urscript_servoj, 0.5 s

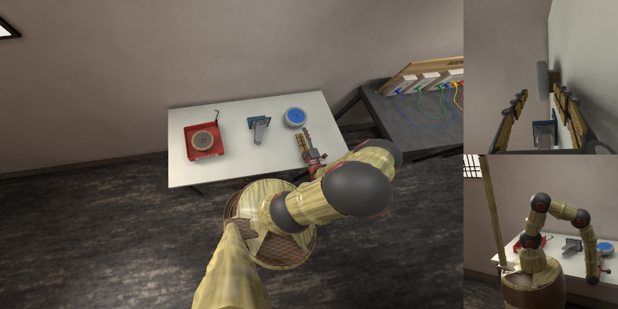R joints 60 21 86 70 -68 -88 -86, 481 -263 884, 99 14 -2, -2 0 -100, 60. Torso joints 264. Camera 30 185 1730, 36 -1 -93, -3 -100 0
servoj([1.0445, 0.3582, 1.5053, 1.2153, -1.1894, -1.5313, -1.5079])
rq_move(139)
set_torso([0.264])

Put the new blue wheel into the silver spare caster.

servoj([0.9494, 0.4523, 1.4250, 1.2049, -1.0946, -1.5402, -1.5149])
